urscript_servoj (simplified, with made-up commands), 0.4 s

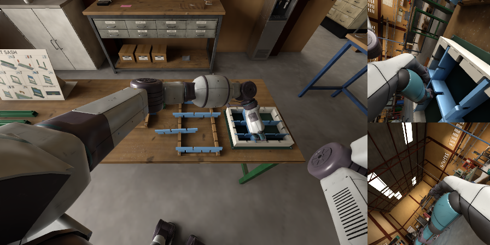R joints 79 13 9 134 -59 -78 72, 513 -531 1574, 75 -64 15, -66 -69 30, 119, tips 21 -14 152, 30 130 154, 6 130 155. L joints 85 16 -82 72 118 -64 -131, 678 -191 802, 19 -58 -79, 92 38 -5, 4, tips 21 -45 154, 33 -70 155, 9 -70 155. Torso joints 476. Base. Head 24 55. Camera 184 29 1426, 53 23 -82, 41 -91 0
right: servoj([1.3757, 0.2349, 0.1559, 2.3389, -1.0315, -1.3560, 1.2509])
right: rq_move(0)
right: set_thumb([0.021, -0.014, 0.152])
right: set_index([0.030, 0.130, 0.154])
right: set_middle([0.006, 0.130, 0.155])
left: servoj([1.4897, 0.2783, -1.4297, 1.2531, 2.0509, -1.1220, -2.2826])
left: rq_move(246)
left: set_thumb([0.021, -0.045, 0.154])
left: set_index([0.033, -0.070, 0.155])
left: set_middle([0.009, -0.070, 0.155])
set_torso([0.476])
set_base([0.000, 0.000, 0.0000])
set_head([0.4178, 0.9585])

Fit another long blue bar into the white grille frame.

right: servoj([1.3780, 0.2346, 0.1541, 2.3393, -1.0325, -1.3569, 1.2495])
left: servoj([1.5438, 0.3320, -1.4396, 1.3476, 2.0710, -1.1272, -2.2108])
left: rq_move(223)
left: set_thumb([0.021, -0.039, 0.153])
left: set_index([0.033, -0.077, 0.155])
left: set_middle([0.009, -0.077, 0.155])
